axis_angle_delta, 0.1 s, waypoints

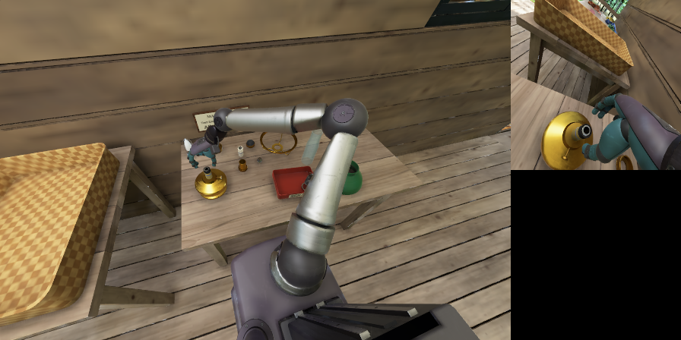R 516 200 181, -1 0 -100, 28 96 0, 58, tips 15 10 124, 24 82 125, 6 83 125, -10 41 66, -22 39 59. Base. Head -17 52. Camera 14 132 730, 59 -18 -79, -29 -96 0

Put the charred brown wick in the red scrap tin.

position: 0.0 0.0 -0.5; rotation: 0.83 -0.55 0.09 0.3; gripper: 5.8; thumb: 0.0 -0.1 0.0; index: 0.0 0.1 0.0; middle: 0.0 0.0 0.0; ring: 0.0 0.0 0.0; little: 0.0 0.0 0.0
base: 0.0 0.0 0.0
head: 0.0 -0.1
